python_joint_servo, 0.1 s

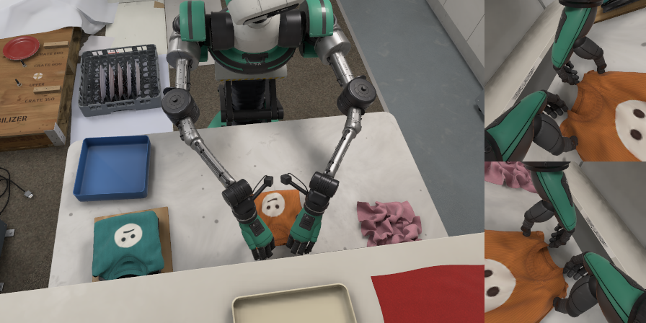R joints 96 11 -76 44 77 -59 -5, 736 -38 30, -8 -6 -100, 81 58 -10, 49, tips 15 15 124, 21 79 125, 4 79 125, -12 80 122, -28 82 110. L joints 97 19 -80 54 77 -59 3, 728 79 29, -9 6 -99, -85 51 11, 50, tips 15 -14 125, 21 -79 125, 4 -79 125, -12 -80 121, -28 -81 110. Torso joints 124. Base. Camera 1116 -135 1093, -53 6 -85, 8 100 2
right.servo_j([1.684, 0.193, -1.332, 0.773, 1.339, -1.034, -0.080])
right.gripper.move(0.049)
right.move_thumb(0.015, 0.015, 0.124)
right.move_index(0.021, 0.079, 0.125)
right.move_middle(0.004, 0.079, 0.125)
right.move_ring(-0.012, 0.080, 0.122)
right.move_little(-0.028, 0.082, 0.110)
left.servo_j([1.693, 0.338, -1.393, 0.936, 1.337, -1.033, 0.052])
left.gripper.move(0.050)
left.move_thumb(0.015, -0.014, 0.125)
left.move_index(0.021, -0.079, 0.125)
left.move_middle(0.004, -0.079, 0.125)
left.move_ring(-0.012, -0.080, 0.121)
left.move_little(-0.028, -0.081, 0.110)
torso.move(0.124)
base.move(0.000, 0.000, 0.000)

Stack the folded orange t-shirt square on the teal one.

right.servo_j([1.682, 0.191, -1.332, 0.769, 1.339, -1.031, -0.082])
right.move_thumb(0.015, 0.014, 0.124)
right.move_little(-0.027, 0.082, 0.110)
left.servo_j([1.690, 0.337, -1.393, 0.934, 1.336, -1.029, 0.051])
left.move_index(0.021, -0.080, 0.125)
